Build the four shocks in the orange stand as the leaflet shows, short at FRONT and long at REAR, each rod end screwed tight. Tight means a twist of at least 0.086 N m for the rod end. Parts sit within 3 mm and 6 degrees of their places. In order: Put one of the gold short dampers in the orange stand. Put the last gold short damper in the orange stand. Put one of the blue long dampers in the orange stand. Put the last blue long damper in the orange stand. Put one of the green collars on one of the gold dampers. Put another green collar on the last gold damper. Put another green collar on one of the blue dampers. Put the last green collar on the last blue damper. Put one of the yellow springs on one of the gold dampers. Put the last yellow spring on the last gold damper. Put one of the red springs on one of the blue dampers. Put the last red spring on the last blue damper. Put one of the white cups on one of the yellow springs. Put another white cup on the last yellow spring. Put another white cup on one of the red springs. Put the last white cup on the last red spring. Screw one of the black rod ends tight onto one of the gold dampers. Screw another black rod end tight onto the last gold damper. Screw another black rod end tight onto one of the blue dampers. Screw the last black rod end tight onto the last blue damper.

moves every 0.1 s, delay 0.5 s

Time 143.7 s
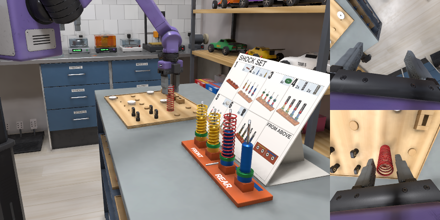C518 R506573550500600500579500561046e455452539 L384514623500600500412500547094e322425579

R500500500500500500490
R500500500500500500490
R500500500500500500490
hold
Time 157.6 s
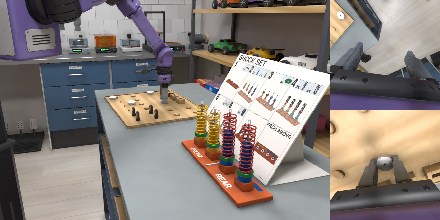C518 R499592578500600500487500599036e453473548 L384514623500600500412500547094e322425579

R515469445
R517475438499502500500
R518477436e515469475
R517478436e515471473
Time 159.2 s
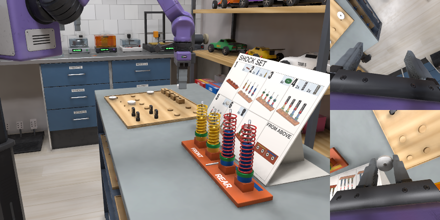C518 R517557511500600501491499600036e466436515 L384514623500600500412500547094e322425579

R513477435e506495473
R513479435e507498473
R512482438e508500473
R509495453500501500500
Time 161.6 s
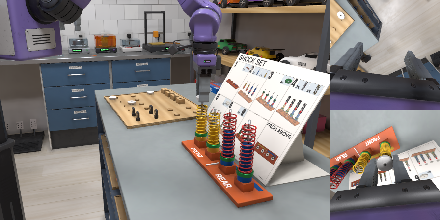C518 R528555458500600500495500600036e479437485 L384514623500600500412500547094e322425579

hold
hold
hold
R500500500500500500514
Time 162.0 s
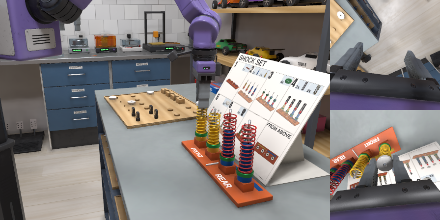C518 R528559458500600500495500600036e481439484 L384514623500600500412500547094e322425579

hold
hold
hold
hold
hold
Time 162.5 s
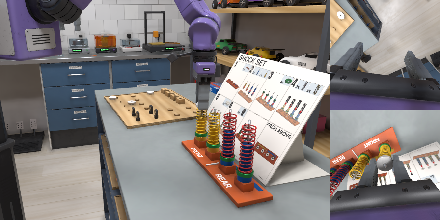C518 R528559459500600500495500600050e481439484 L384514623500600500412500547094e322425579

R500490500
R500478501
R499462508500498500500
R496455517500495500500
R493467535500490500500
R490486551499486500500e480488528
R489504562500483500500e487495530
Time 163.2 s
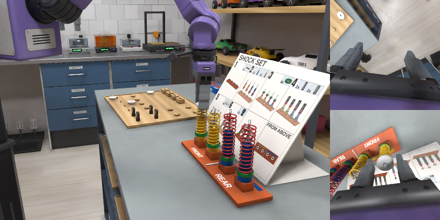C518 R528557459500600500495500600050e479438485 L384514623500600500412500547094e322425579

R489512566500482500500e490499529
R488514566500481501500
R487514565500481501500
R485513565500481500500
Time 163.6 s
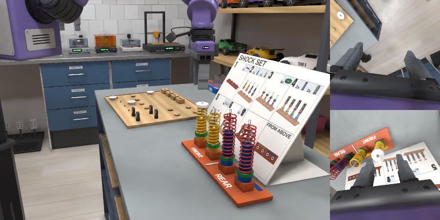C518 R526545468501600500485500599050e471431492 L384514623500600500412500547094e322425579

R485513565501482500500
R485513566501482500500
R485513565501482500500
R485514565501481500500
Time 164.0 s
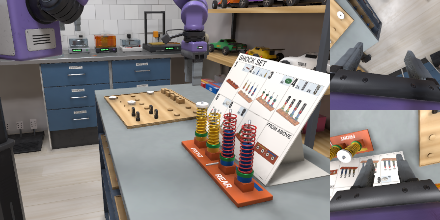C518 R522549491500600499463501593050e468431502 L384514623500600500412500547094e322425579

R484514564501481500500
R483513564501481500500
R482513564501481500500e489515530
R481513565501481500500e488517531
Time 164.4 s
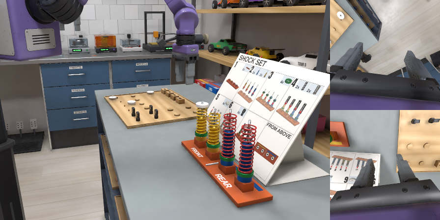C518 R517554514500600499444501583050e465433511 L384514623500600500412500547094e322425579

R481514564500481500500e488519530
R480514564500481500500e490519527
R480514563500480500500e490521526
R479514563501481500500e489523526
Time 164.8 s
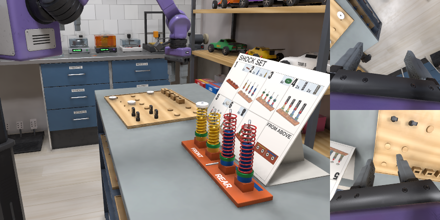C518 R511559536500600500427500568050e462437521 L384514623500600500412500547094e322425579

R479514563501481500500
R478514563501481500500
R477514563501480500500
R476514562501480500500
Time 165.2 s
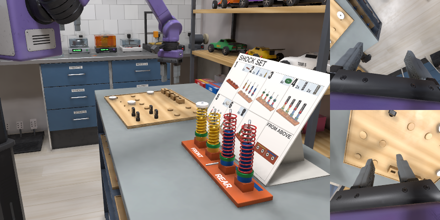C518 R504564558500600499413501549050e458444531 L384514623500600500412500547094e322425579

R476514562501480500500
R476514562501481500500
R476514561501481500500
R476517559501481500500
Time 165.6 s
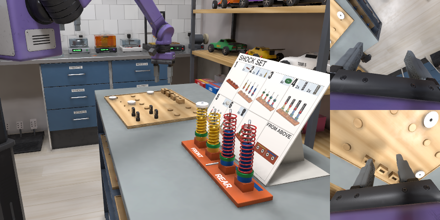C518 R496569580500600499404500528050e454453540 L384514623500600500412500547094e322425579

R478520553501483500500
R484524538500488500500
R492525521501493499500
R498518508501497499500
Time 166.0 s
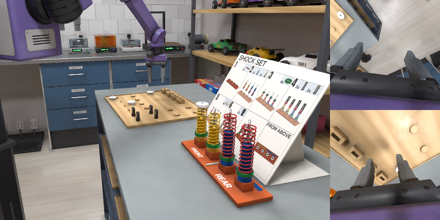C518 R488574602500600500400500505050e451467547 L384514623500600500412500547094e322425579

hold
hold
hold
R501500500
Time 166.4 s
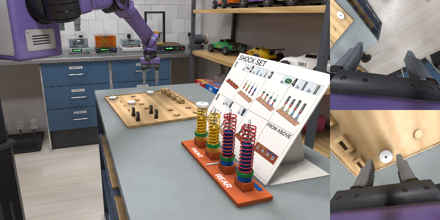C518 R481581616500600499401499488050e450485550 L384514623500600500412500547094e322425579

R501501500
R500505500
R500510500
R500516500
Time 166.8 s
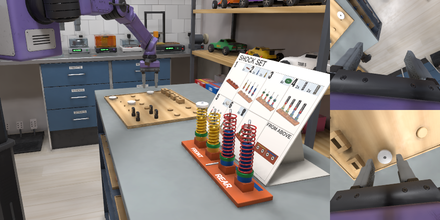C518 R481583617500600500401500487050e450488550 L384514623500600500412500547094e322425579

R500519499
R500517500
R500513500
hold
hold
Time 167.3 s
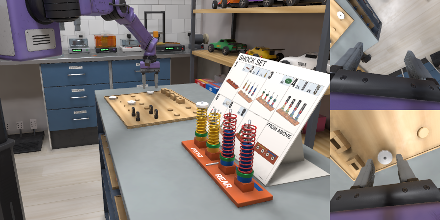C518 R481586617500600500401500487050e451491550 L384514623500600500412500547094e322425579

hold
R500500500500500500460
R500500500500500500460
R500500500500500500465
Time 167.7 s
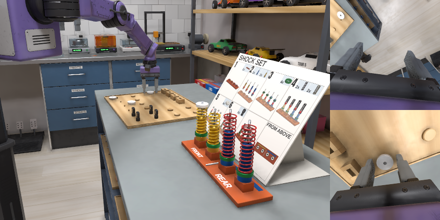C518 R481591617500600500401500487050e451497549 L384514623500600500412500547094e322425579

hold
hold
hold
R500491500
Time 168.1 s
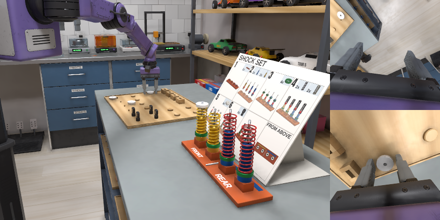C518 R481591617500600500401500487036e451497549 L384514623500600500412500547094e322425579

R501482498
R505470488500503500500
R509465473500506500500
R515468456499510500500e500433495
R520475443499513501500e503439489
R523481437499515501500
R524483435499515501500
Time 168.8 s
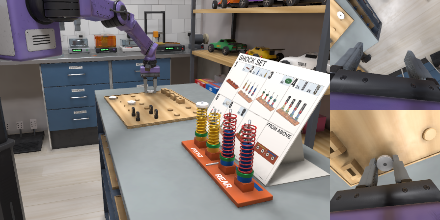C518 R482588617500600500401500487036e451489550 L384514623500600500412500547094e322425579

R523484435499515500500
R523484434499515500500
R522484435499515500500
R522484434499515500500
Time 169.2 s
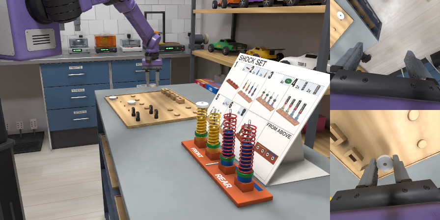C518 R487578602500600501400500499036e452467547 L384514623500600500412500547094e322425579

R522484435499515500500
R522485434500515501500
R521485435500515501500
R521485434499515500500e512479470
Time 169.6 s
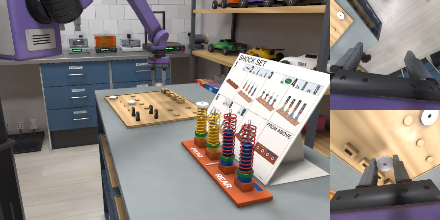C518 R495572580500600501401500517036e456453539 L384514623500600500412500547094e322425579

R520484435499515500500e509481471
R520484434499514500500e508482471
R519484435499514500500
R519485434499514500500
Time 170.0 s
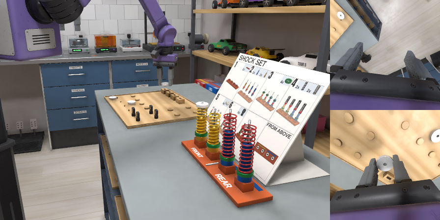C518 R503567558500600501406500534036e461443528 L384514623500600500412500547094e322425579

R519485434499515500500
R519484434500515500500
R518484434500515500500
R518484434500515500500
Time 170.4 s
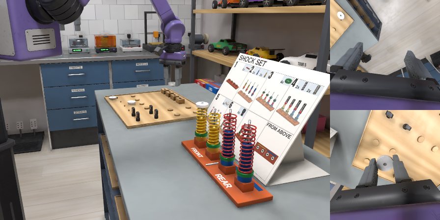C518 R510561535500600501414500550036e465437517 L384514623500600500412500547094e322425579

R517485434499515500500
R517484434499514500500
R517484434499514500500
R517484434499514500500
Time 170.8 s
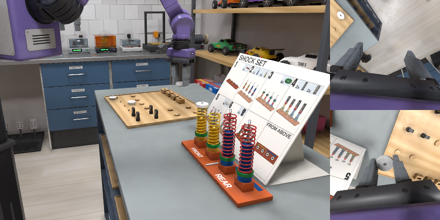C518 R516556512500600501424500565036e468432505 L384514623500600500412500547094e322425579

R516485434499515500500
R516485433499515500500e508504479
R515485433499514500500e510507486
R515485433499514500500e514511491
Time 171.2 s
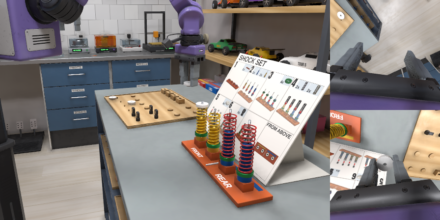C518 R522550490500600501436499577036e470430494 L384514623500600500412500547094e322425579

R515485435499514500500e516514491
R514489439500513500500e516515485
R510500454500510500500
R506512471500506499500
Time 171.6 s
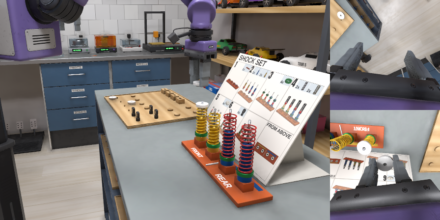C518 R528545467500600500451500587036e472431486 L384514623500600500412500547094e322425579

R503513487499503499500
R501508496
hold
hold
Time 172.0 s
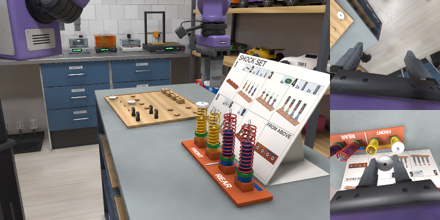C518 R533540445499600500465499594036e478436481 L384514623500600500412500547094e322425579

hold
R500507499
R500515499
R500523499
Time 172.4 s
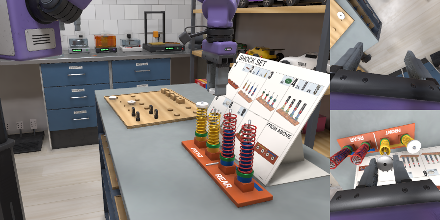C518 R534544439500600500469500595036e480438479 L384514623500600500412500547094e322425579

R500525500
R499522500
R499516500
R499514500
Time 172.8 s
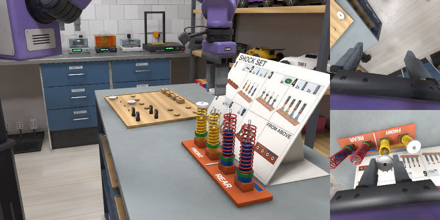C518 R534545439500600500469500595036e481439479 L384514623500600500412500547094e322425579

R499514500
R500514500
R500511500
hold
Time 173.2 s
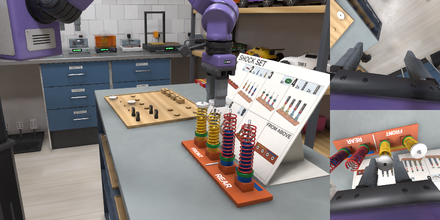C518 R534553439500600500469500595036e483443477 L384514623500600500412500547094e322425579

hold
hold
hold
hold
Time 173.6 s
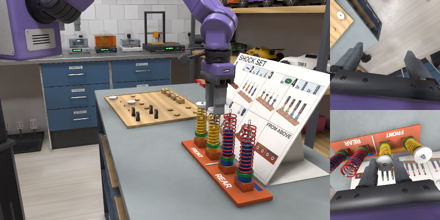C518 R534558439500600500469500595036e485446476 L384514623500600500412500547094e322425579

R500500500500500500514
hold
R500500500
hold
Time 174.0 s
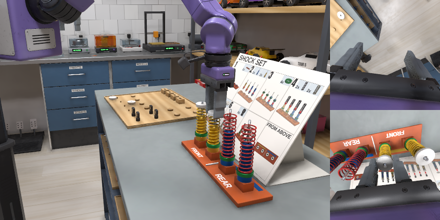C518 R534559439500600500469500595036e485446475 L384514623500600500412500547094e322425579

hold
hold
R500492500
R500482500
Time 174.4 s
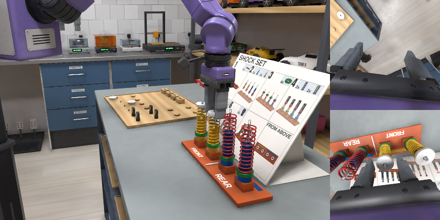C518 R534559439500600500469500595050e485446475 L384514623500600500412500547094e322425579

R500467500
R499457500
R499450500e484479514
R499450500e486483519
R500458500e489488518
R500468500e492491512
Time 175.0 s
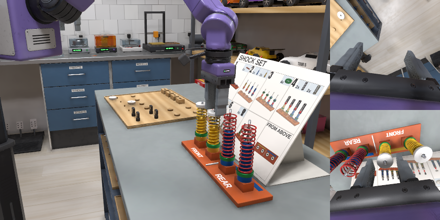C518 R534554439500600500469500595050e483443477 L384514623500600500412500547094e322425579

R501482500
hold
R500498500
hold
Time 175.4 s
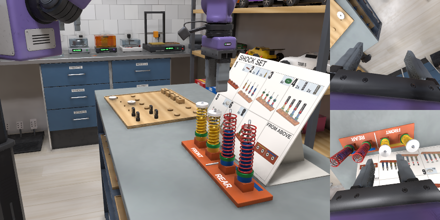C518 R534537439501600500469501595050e478436482 L384514623500600500412500547094e322425579

hold
B499500500
B490500498
B475500495
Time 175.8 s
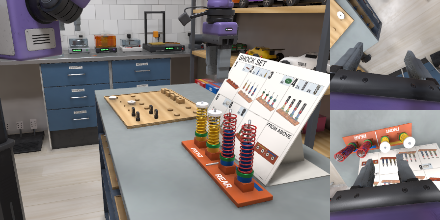C518 R534533439500600500469500595050e477435484 L384514623500600500412500547094e322424579

B461500493
B454500493
B455500493
B466500494
R502500504 B483500497
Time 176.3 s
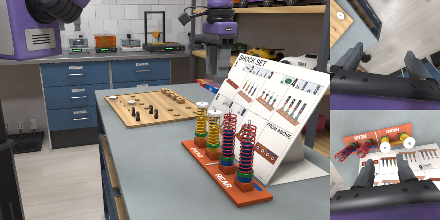C518 R533533438500600499470501595050e475435479 L384515622500600499412500548094e320425575

hold
hold
hold
hold
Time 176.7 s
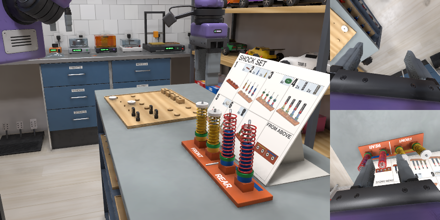C518 R522533416500600500472500596050e466435461 L377513603500600501413500550094e313424561

hold
hold
hold
hold
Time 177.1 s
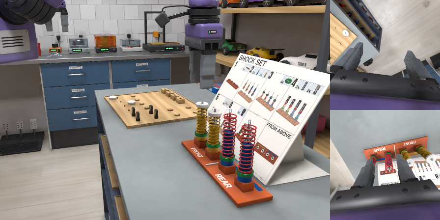C518 R522533416500600499472501596050e465435461 L377514604500600500413500550094e313425560

hold
hold
hold
R498501505500497500500
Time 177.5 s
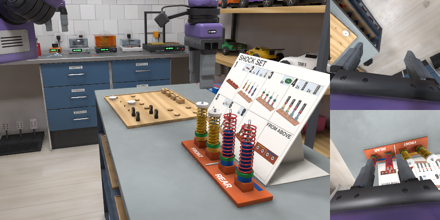C518 R521533414500600500472500596050e465435460 L376513602500600500413500550094e313424560

R498503514500493500500
R496507528500487500500
R494510540500481500500
R491513552500474500500
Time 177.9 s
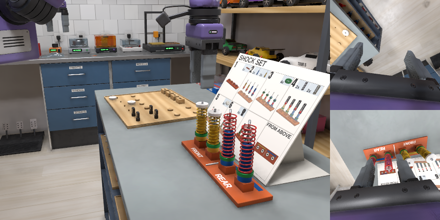C518 R521533415500600500472500596050e465435460 L377514602500600500413500550094e313424560

R489515560500470500500
R488516564500468500500
R488516566500467500500
R488516565500467500500e489495521
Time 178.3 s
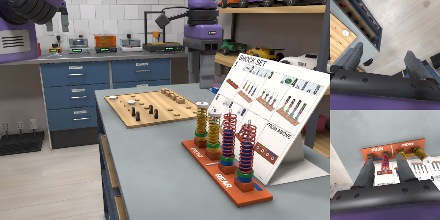C518 R520534420500600500463500593050e463433463 L377514602500600500413500550094e313424560

R487517565501467500500e490497521
R485517564501467500500e492499519
R484517564501467500500
R482516564500467500500
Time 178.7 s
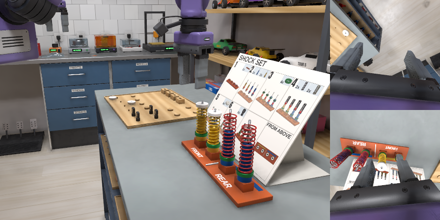C518 R517540441500600499433501574050e459430470 L377514602500600500413500550094e313424560

R481516564500467500500
R480517564500466500500
R479517563501466500500
R478517562501466501500
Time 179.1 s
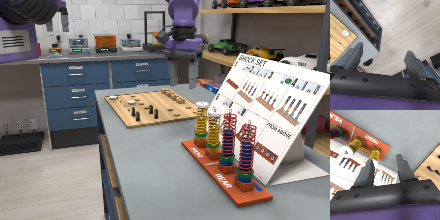C518 R512546463501600500409501542050e456429478 L377514602500600500413500550094e313424560

R478517562501467500500
R477517562501467500500
R475517561501467500500e494512527
R474516561501467500500e493513528
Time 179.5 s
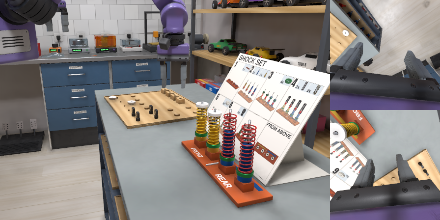C518 R506552485501600499400501502050e454430484 L377514602500600500413500550094e313424560

R472517560500467500500
R471517560500466500500
R470517559500466500500
R469517559501466500500
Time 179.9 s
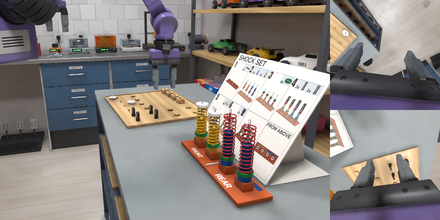C518 R498558507500600500407500463050e452434492 L377514602500600500413500550094e313424560

R468517558501467500500
R467517558501467500500
R466517557501467500500
R466516557501467500500
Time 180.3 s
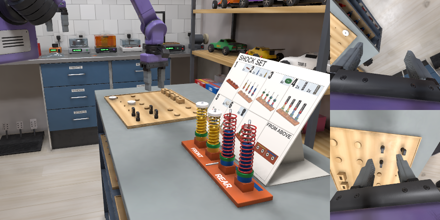C518 R488564528500600499429500429050e449439503 L377514602500600500413500550094e313424560

R466517555501467500500e487527525
R469518551500470500500e487529524
R472521544500474500500e489531522
R481524530501483500500e495528516
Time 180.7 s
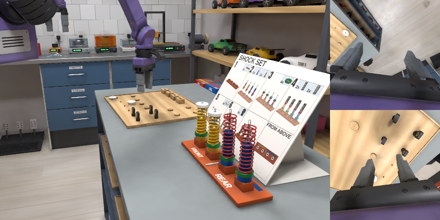C518 R477570548500600500463500407050e446447512 L377514602500600500413500550094e313424560

R490525516501490500500e499525511
R498518505e501516506
hold
hold
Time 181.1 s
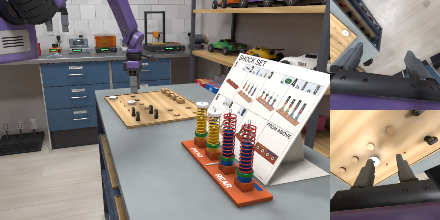C518 R466576567500600500501500400050e442457520 L377514602500600500413500550094e313424560

hold
hold
R501505500
R501510501
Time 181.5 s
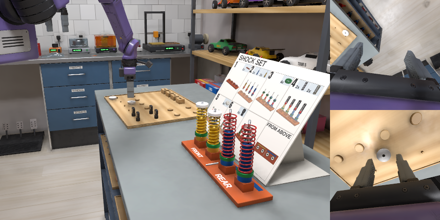C518 R462583572500600500513500401050e441463523 L377514603500600500413500550094e313425560

R501516501
R500519500
R500517500
R500513499
